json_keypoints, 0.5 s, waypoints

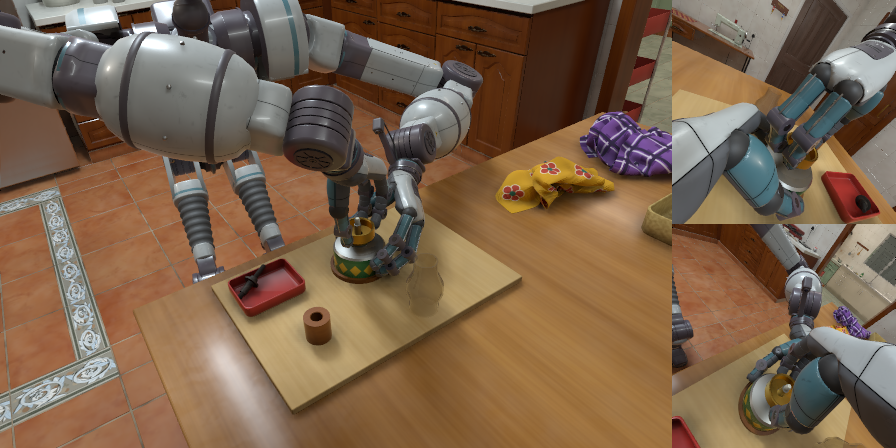R 661 142 917, 0 -2 -100, -54 84 -2, 46, tips 22 24 153, 34 91 154, 9 90 154. L 658 149 866, 17 -87 -47, -98 -19 -1, 84, tips 22 -7 153, 30 -111 155, 6 -111 154. Base. Camera 1278 -120 1388, -77 28 -57, 38 92 -7
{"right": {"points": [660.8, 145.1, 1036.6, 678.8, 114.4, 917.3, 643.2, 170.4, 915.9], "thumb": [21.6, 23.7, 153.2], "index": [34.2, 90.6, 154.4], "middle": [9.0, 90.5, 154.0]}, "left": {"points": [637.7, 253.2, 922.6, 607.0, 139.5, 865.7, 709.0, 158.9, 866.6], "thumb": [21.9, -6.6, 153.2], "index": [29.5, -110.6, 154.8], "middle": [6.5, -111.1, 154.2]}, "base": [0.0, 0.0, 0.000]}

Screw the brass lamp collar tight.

{"right": {"points": [661.2, 141.9, 1036.1, 666.3, 108.2, 916.1, 656.0, 176.0, 916.2], "thumb": [21.9, 22.6, 153.2], "index": [34.2, 91.8, 154.4], "middle": [9.0, 91.7, 154.1]}, "left": {"points": [637.4, 253.5, 922.4, 614.0, 141.2, 865.6, 701.5, 157.8, 866.5], "thumb": [21.5, -24.6, 153.0], "index": [29.2, -99.9, 154.9], "middle": [6.9, -103.0, 153.6]}, "base": [0.0, -0.1, 0.000]}
